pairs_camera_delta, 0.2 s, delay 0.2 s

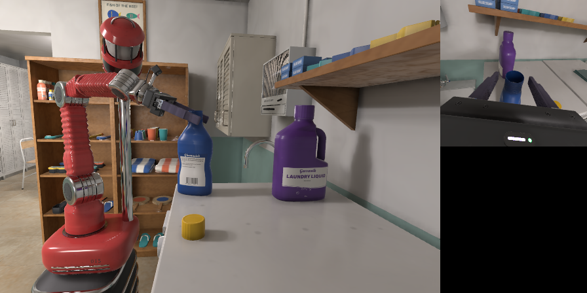R -61 -84 735, 90 42 -13, -20 13 -97, 84. Camera 1360, 3 -99 -14

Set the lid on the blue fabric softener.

position x=-27 y=+0 z=+5 rotation rx=+0.3 ry=-0.6 rz=+0.4 grip=-4
